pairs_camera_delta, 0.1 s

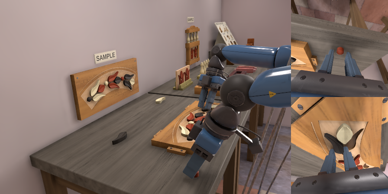R 240 35 935, -28 96 0, 63 19 -75, 24. L 118 173 571, -32 81 49, -51 29 -81, 32. Base. Camera 366, -7 -95 -30

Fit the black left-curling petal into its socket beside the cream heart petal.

R: position x=+0 y=+3 z=+1 rotation rx=+0.0 ry=+0.0 rz=-0.1 grip=-24 | L: position x=+0 y=+0 z=+0 | base forward=+0 left=+0 turn_left=+0.0
